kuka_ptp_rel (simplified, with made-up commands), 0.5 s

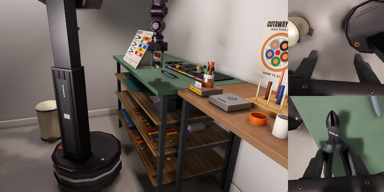R joints 9 113 -100 114 0 -1 63, 52 -520 960, 0 0 -100, 40 -92 0, 43. L joints 64 82 -109 134 -56 -32 102, 227 281 982, 0 0 -100, -50 -87 0, 66. Torso joints 930. Base. Camera -1054 -888 1187, 87 35 -35, 38 -93 2

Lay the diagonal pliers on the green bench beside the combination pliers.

R: PTP_REL {A1 -2.53, A2 -0.02, A3 4.45, A4 5.57, A5 -1.81, A6 -5.50, A7 -18.27}
R: GRIP(32.9)
